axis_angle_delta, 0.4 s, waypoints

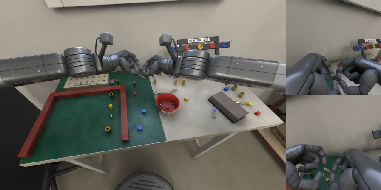R 540 63 103, 0 76 -65, 100 0 0, 0, tips 18 37 106, 19 54 108, 7 45 63, -10 42 56, -22 42 51. L 539 75 121, 14 -74 -65, -99 -11 -10, 9, tips 18 -30 106, 18 -64 108, 7 -44 74, -10 -40 66, -22 -39 59. Base. Camera 163 11 404, 64 9 -77, 12 -99 -2

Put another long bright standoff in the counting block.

right position: 0.0 0.0 0.0; thumb: 0.1 0.5 -0.2; index: 0.1 -0.6 -0.3; middle: 0.0 0.0 0.1; ring: 0.0 0.0 0.0; little: 0.1 -0.1 0.0
left position: 0.1 -0.6 -0.4; rotation: -0.91 -0.20 0.35 0.6; gripper: 0.0; thumb: 0.0 -0.5 0.0; index: 0.1 0.9 0.0; middle: 0.0 0.0 0.0; ring: 0.0 0.0 0.0; little: 0.1 0.0 -0.1
base: 0.0 0.0 0.0
